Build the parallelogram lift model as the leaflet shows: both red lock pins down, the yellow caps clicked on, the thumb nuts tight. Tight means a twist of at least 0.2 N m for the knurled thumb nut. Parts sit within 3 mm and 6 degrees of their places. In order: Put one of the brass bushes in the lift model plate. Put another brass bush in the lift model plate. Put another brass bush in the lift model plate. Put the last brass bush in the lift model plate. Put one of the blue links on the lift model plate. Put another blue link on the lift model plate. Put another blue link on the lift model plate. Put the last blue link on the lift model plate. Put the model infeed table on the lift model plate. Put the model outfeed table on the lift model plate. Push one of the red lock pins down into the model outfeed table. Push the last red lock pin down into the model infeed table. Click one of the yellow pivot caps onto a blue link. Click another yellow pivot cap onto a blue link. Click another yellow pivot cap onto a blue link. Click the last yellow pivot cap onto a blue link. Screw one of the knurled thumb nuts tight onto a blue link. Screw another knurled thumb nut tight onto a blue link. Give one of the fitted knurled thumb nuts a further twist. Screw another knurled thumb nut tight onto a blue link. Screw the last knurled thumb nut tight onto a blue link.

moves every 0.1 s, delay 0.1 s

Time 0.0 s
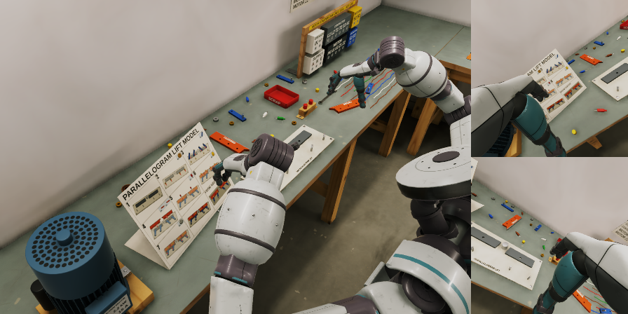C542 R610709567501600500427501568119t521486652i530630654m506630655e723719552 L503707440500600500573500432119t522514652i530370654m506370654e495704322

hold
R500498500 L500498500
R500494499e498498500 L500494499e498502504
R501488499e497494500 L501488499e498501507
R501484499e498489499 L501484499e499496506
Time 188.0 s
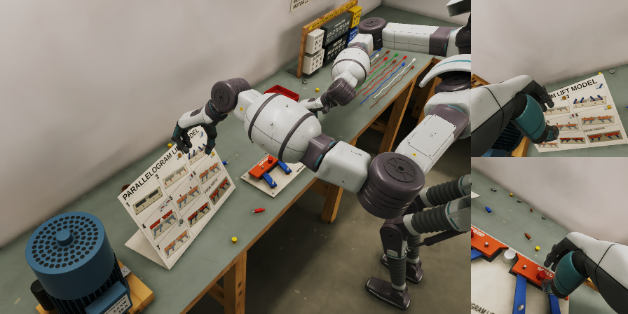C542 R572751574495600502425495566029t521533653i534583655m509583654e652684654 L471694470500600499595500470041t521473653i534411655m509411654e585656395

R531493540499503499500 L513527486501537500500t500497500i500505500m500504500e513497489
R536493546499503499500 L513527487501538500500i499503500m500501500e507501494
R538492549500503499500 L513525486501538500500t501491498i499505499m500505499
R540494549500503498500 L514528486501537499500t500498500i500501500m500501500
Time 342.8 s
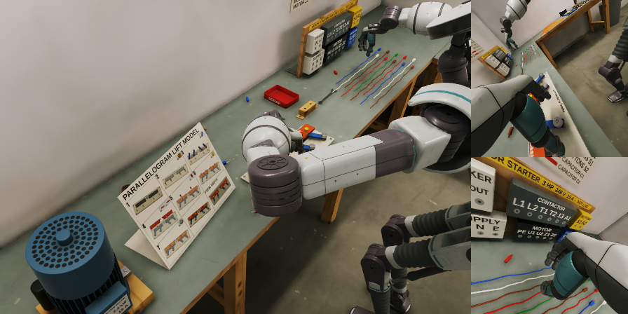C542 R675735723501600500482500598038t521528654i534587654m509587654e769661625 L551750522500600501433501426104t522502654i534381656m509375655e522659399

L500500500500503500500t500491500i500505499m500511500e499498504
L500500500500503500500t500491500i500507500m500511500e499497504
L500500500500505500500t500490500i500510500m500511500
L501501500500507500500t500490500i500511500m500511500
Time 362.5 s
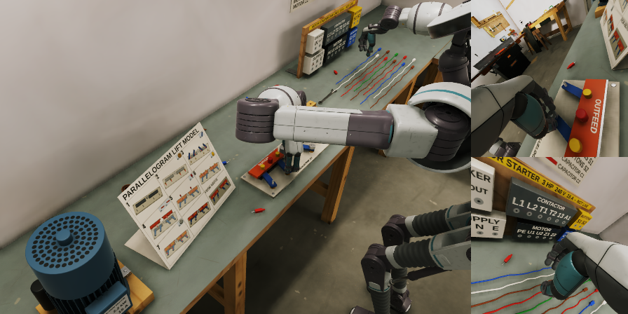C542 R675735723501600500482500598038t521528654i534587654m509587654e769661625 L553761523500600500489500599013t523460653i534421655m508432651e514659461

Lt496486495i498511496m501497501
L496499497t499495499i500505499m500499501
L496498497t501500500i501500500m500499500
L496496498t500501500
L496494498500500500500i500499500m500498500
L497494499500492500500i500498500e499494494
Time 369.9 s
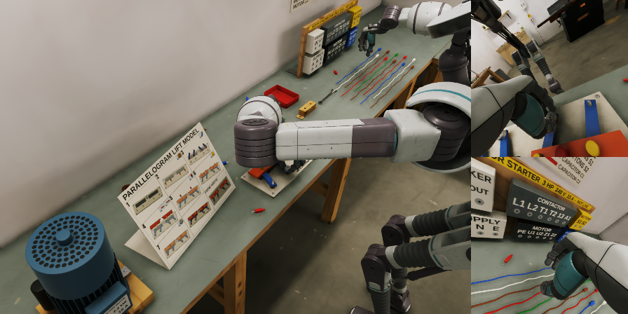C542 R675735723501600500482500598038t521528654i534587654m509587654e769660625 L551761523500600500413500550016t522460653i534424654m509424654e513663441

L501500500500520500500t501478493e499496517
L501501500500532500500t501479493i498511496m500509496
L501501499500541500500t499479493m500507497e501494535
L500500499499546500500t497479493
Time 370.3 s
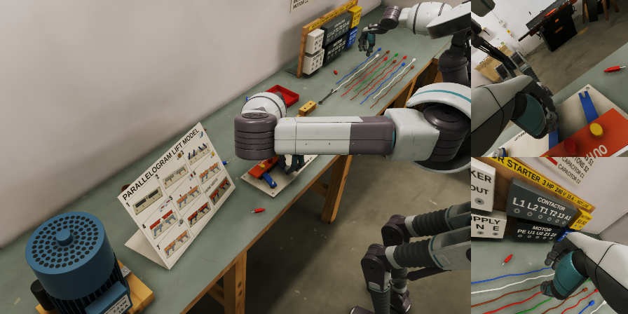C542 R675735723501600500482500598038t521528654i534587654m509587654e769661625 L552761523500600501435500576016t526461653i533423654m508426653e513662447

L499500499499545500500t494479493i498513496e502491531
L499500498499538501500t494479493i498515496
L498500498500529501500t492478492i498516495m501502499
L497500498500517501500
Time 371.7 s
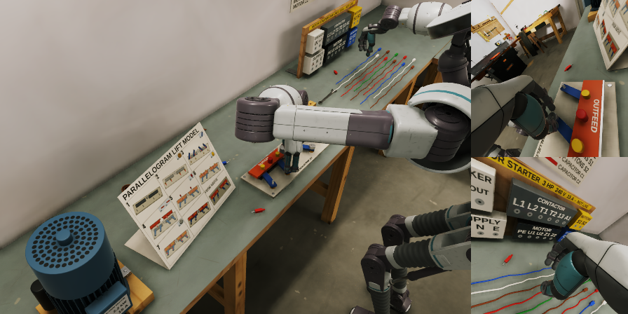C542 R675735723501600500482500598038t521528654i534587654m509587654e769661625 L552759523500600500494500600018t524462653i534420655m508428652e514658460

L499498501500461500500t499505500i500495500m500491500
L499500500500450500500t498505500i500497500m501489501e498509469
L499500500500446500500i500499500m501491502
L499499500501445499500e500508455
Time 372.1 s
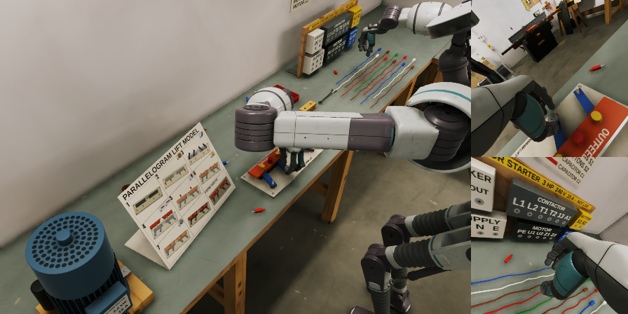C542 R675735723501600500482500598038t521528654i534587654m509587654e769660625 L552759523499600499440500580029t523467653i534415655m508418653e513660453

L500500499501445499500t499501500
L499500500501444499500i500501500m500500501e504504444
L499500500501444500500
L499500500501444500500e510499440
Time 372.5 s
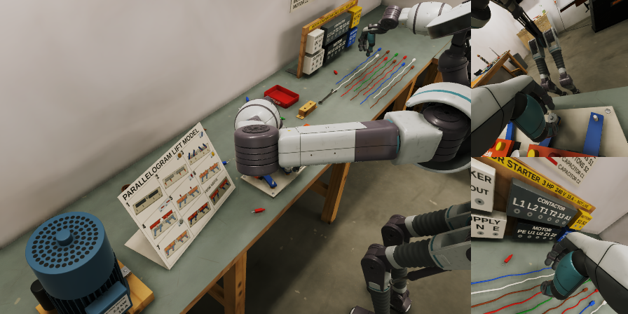C542 R675735723501600500482500598038t521528654i534587654m509587654e769660625 L551759523499600499401499514031t522468653i534416655m509416654e513663433

L500499499502445500500
L500499499502446499500e515496444
L500499499502454499500
L500499500502466499500
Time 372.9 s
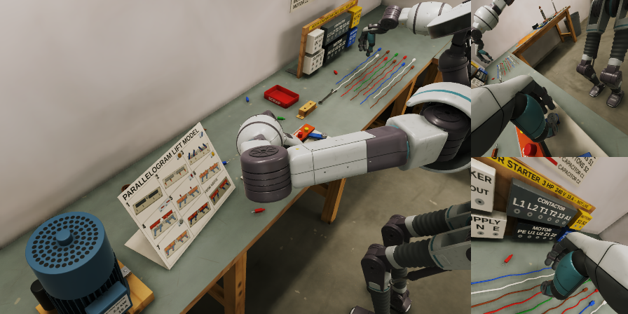C542 R675735723501600500482500598038t521528654i534587654m509587654e769660625 L551759522499600498419498442031t522468653i534416655m509416655e518662411

L501502501502481500500
L500505501
L500506500
L499505500i500503500m500502500e499498502
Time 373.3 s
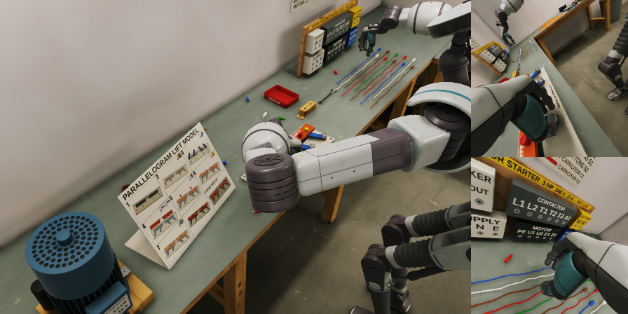C542 R675735723501600500482500598038t521528654i534587654m509587654e769660625 L552760523499600499435499424031t522468653i534417655m509416655e521661403

Lt499496501i500506500m500505500e499497502
L500500500t499493501i500506500
Li500506500m500505500
Lt500498500i500504500m500505500
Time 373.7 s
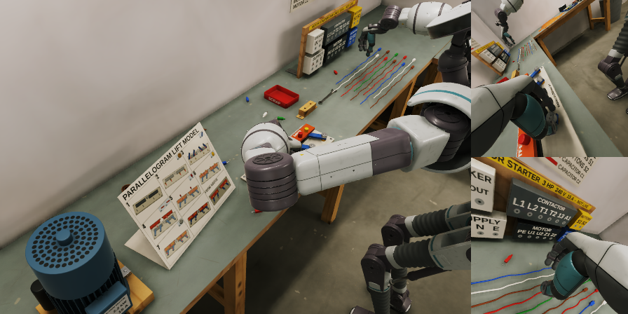C542 R675735723501600500482500598038t521528654i534587654m509587654e769661625 L551761523499600500435499424022t521464654i534422655m509421655e520661403

Lt501491497i499504498m500503498
Lt502477492i498510496m500508496
Lt504468488i497515494m499512494
hold
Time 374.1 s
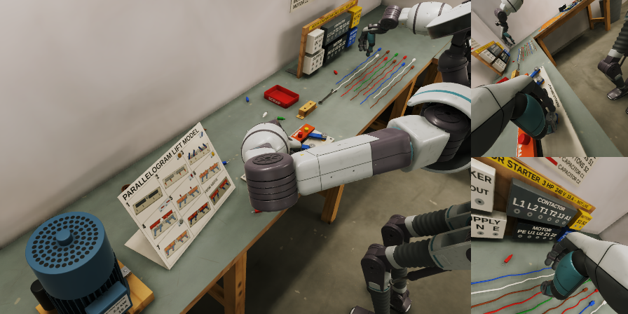C542 R675735723501600500482500598038t521528654i534587654m509587654e769661625 L551761522499600500434499424017t521462653i534424654m509424653e520661403

Lt504469488i497516495m499512495
L501499501500499500500i498516494
Lm500511495
Lt505471489i498515494
L501499501500501500500t505474491i497513496m500509496
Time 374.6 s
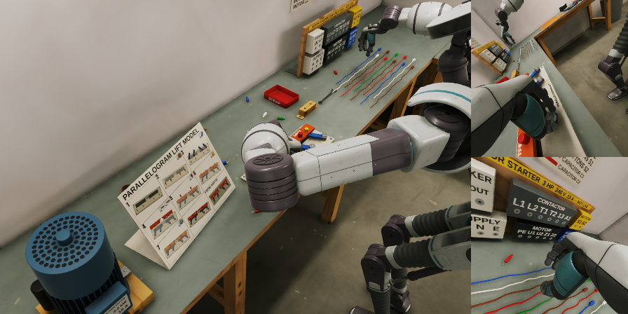C542 R675735723501600500482500598038t521528654i534587654m509587654e769661625 L551761522499600500435499424015t520461653i535425654m508425653e520661403

L501500501500508500500t504475491i497512496
L500500501500517500500t504476492m500508497
L500500501500527500500t503477492i498512496
L501500501499535499500t502478493m501507497e490505531
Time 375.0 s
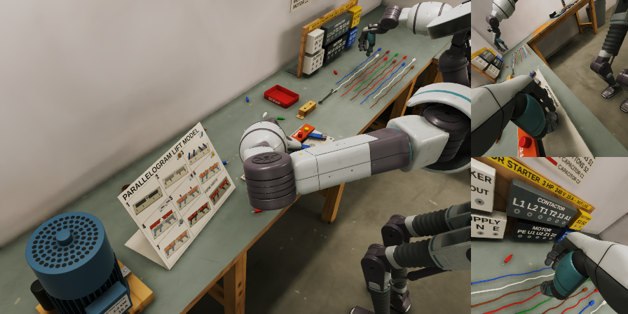C542 R675735723501600500482500598038t521528654i534587654m509587654e769661625 L551761522499600500424499435016t523461653i534424655m508425653e520662405

L501500501499540499500t499478493
L501500501499540500500e489500542
L501500500499534500500
L501500499499526500500t491479492m500504498
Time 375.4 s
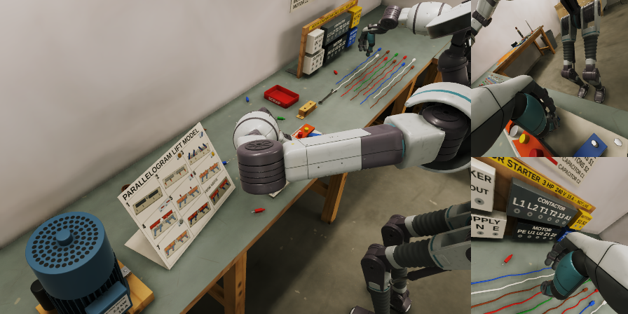C542 R675735723502600500482500598038t521528654i534587654m509587654e769660625 L551761523500600501401500484014t531460653i535423655m508427652e516664419

L502500498499515500500t487480493i497514495m500503499
Lt485481493m501501499
hold
L501500498t484481493
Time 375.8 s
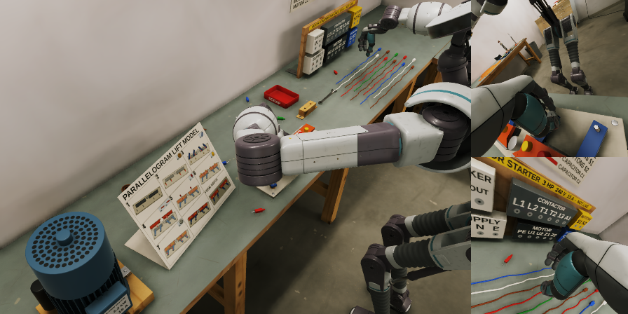C542 R675735723501600500482500598038t521528654i534587654m509587654e769661625 L551761523500600500400500501013t532459653i534422655m507429652e514664426

L501499498t489486495i498511496
L502493498t496495499i499504499m500501500
L502487497t508499500i500501500m499500500e500491498
L501479497t507499500i500499500
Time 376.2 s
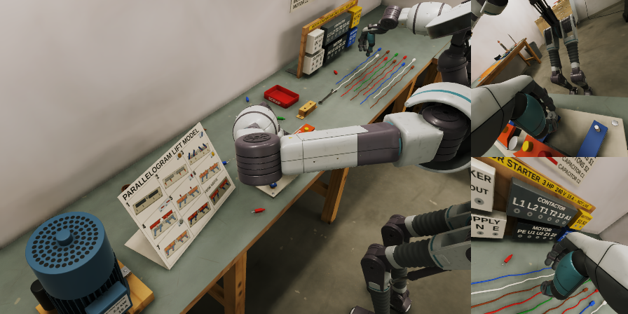C542 R675736723501600500482500598038t521528654i534587654m509587654e769661625 L551760523500600500400500501015t526461653i534422655m508428653e514664426

L500478499t505502500m500500499
L500482500t496502500i500498500m501496501
L500488500t493502501m501495502
Lt492502501i500501500m501495502
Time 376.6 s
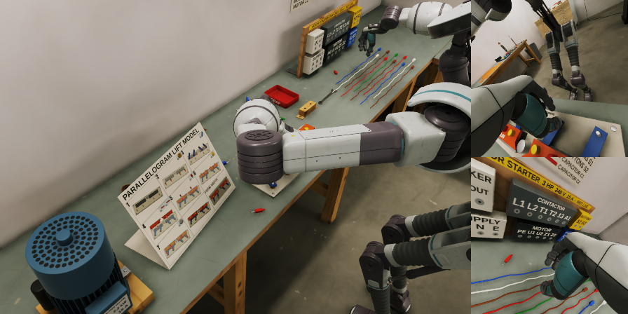C542 R675735723501600500482500598038t521528654i534587654m509587654e769660625 L552752522500600500400500502017t530461653i534421655m508426653e515660424

Lt494501500m501497501
Lt496501500
hold
hold
B500497500
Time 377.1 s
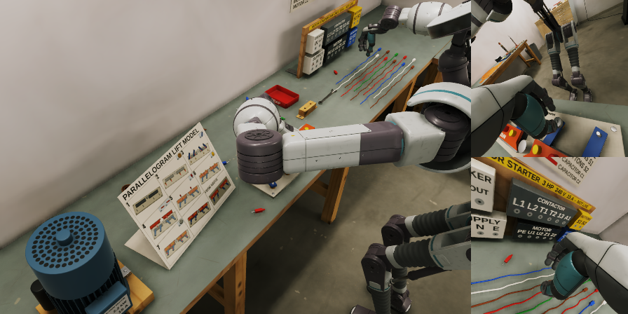C542 R675735723501600500482500598038t521528654i534587654m509587654e769660625 L551751523500600500400500502020t522462653i534422655m509422654e515660424

B500492500
B500486499
L501499502 B500481499
B500476499
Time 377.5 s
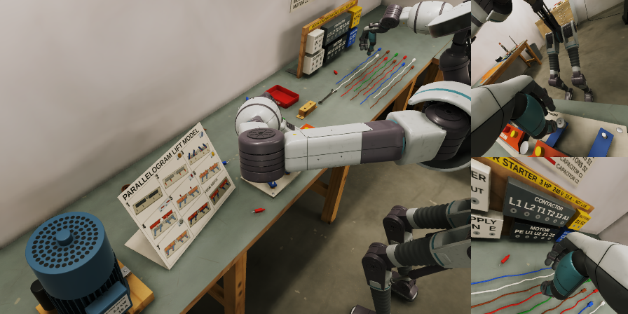C542 R678735725502600501482500598038t521528654i534587654m509587654e771660627 L554751525500600500400500502020t522463654i534422655m509422654e516660426

B500471499
B500467499
B501465499
B501464499
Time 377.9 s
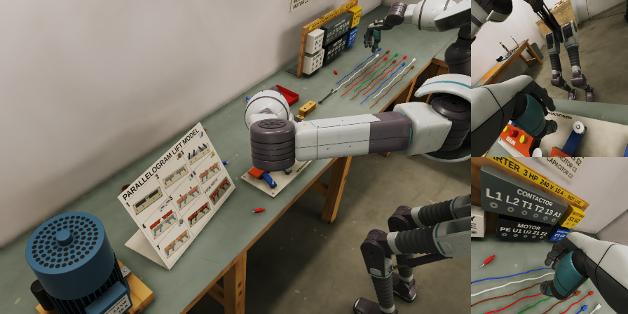C542 R686735735501600500482500598038t521528654i534587654m509587654e779660636 L562751535500600500400500502020t522463654i534422655m509422654e524660436

B500463499
B500462499
B500463498
B500465498
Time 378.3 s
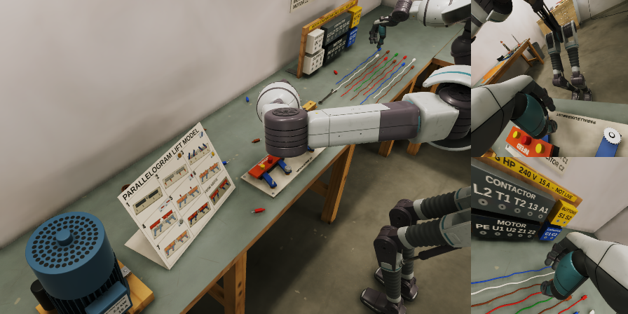C542 R697735747501600500483500598038t521528654i534587654m509587654e789660647 L572751548500600500400500502020t522463654i534422655m509422654e533660448

B500468499
B501472499
B501476499
B500481499
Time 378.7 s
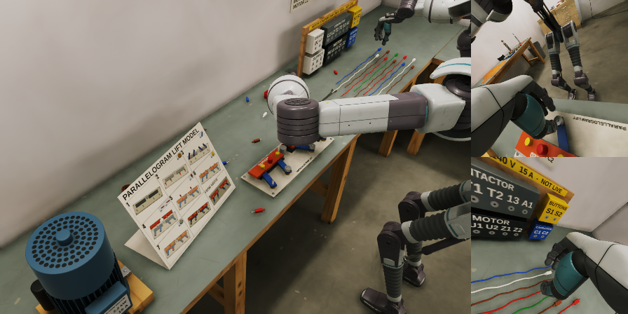C542 R707735757501600500483500599038t521528654i534587654m509587654e798660657 L581751559500600499400500503020t522463654i534422655m509422654e542660459

B500486500
B500492500
hold
hold
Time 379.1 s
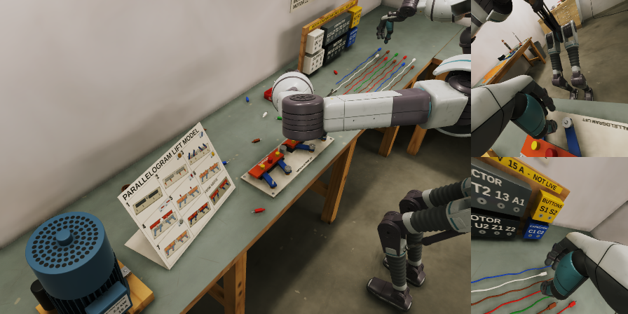C542 R710736761501600500483500599038t521528654i534587654m509587654e803660662 L584751563500600499400500503020t522463654i534422655m509422654e546660465

hold
hold
hold
L498494500500495500500m500499501
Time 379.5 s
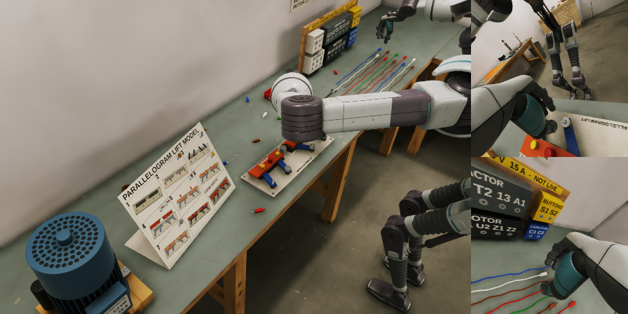C542 R710735761501600500483500599038t521528654i534587654m509587654e802660662 L584751562500600500400500503020t522463654i534422655m509422654e546660464

L492488499500489500500t500504500i500496500m500495501
L480485497500481500500t500507500i500493500m500492500
L469486494500475500500t500509500i500491500m500491500e508494466
L459489493500470500500t500506500e510494462
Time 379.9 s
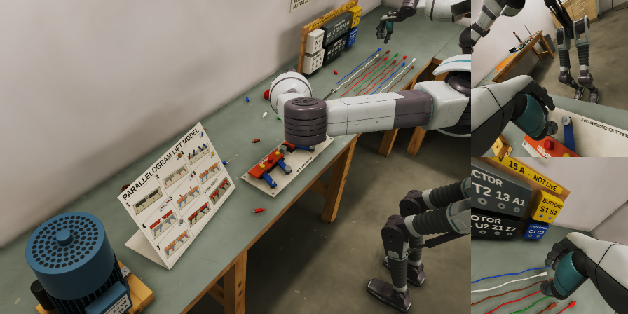C542 R710735761501600500483500599038t521528654i534587654m509587654e803660662 L578746562500600499401500483030t522467654i534417655m509416655e547659459

L454493493500467500500e512497460
L451497493500465500500e512500464
L450498493501464501500e513499465
L449500492501464501500e512498470
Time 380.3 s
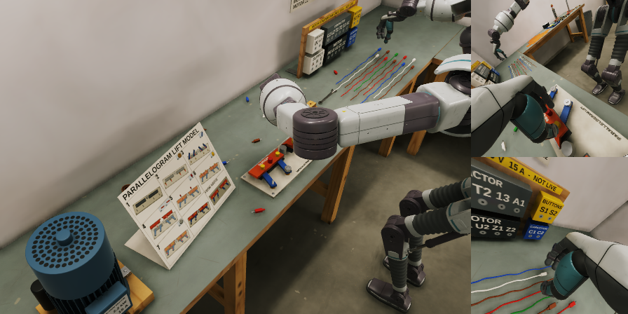C542 R710735761501600500483500599038t521528654i534587654m509587654e802660662 L559743559501600499420500440039t522471654i534412655m509412655e551657444

L450499493501464501500
L450500492500464501500
L450500493500464501500
L450500493501464501500e508495484
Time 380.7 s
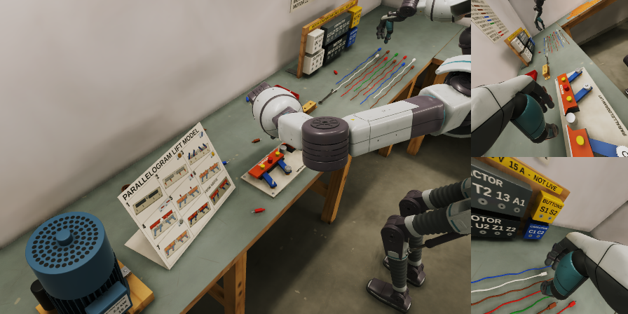C542 R710735761501600500483500599038t521528654i534587654m509587654e803661662 L538743556501600499461499408039t522471654i534412655m509412655e556657433

L450500493501464501500
L450500493500465501500
L451501493500465502500
L450500493500464502500
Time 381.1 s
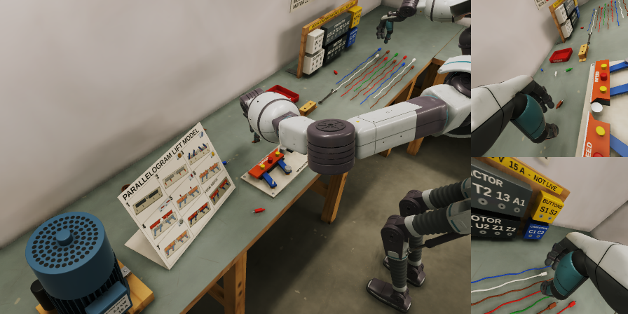C542 R710735761501600500483500599038t521528654i534587654m509587654e803661662 L518743553501600499511499401039t522471654i534412655m509412655e558655428

L450500493500464502500e498492504
L450500494500464502500
L450500494500464502500
L450501493499464501500
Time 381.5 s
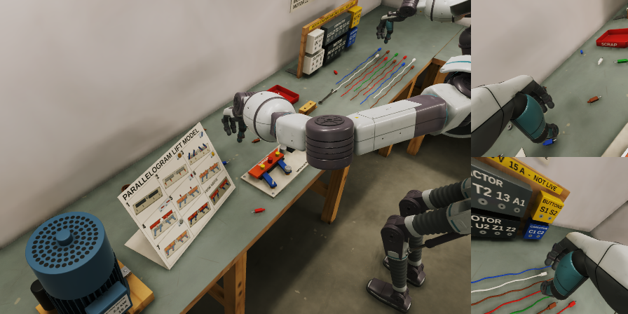C542 R710735761501600500483500599038t521528654i534587654m509587654e803661662 L497743550501600500559499420039t522471654i534412655m509412655e557653430

L450500493499464501500
L450499494499464502500e488497528
L450500494499464502500e487495533
L450500494499464502500e486498538
